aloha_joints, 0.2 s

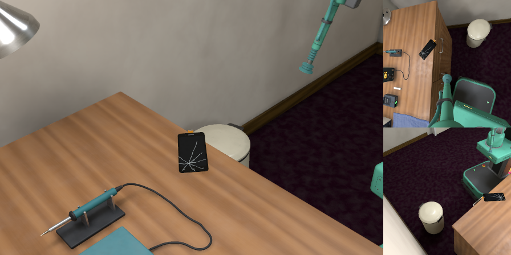R joints -30 -31 30 109 -5 67 162, 366 245 936, 12 29 -95, 41 -88 -22, 40. Torso joints 394. Camera -302 890 1435, 72 -38 -58, -50 -86 -6
[-0.522, -0.534, 0.530, 1.908, -0.087, 1.169, 2.830, 1.00, 0.394]

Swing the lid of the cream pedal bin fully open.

[-0.524, -0.535, 0.528, 1.906, -0.090, 1.174, 2.832, 1.00, 0.386]
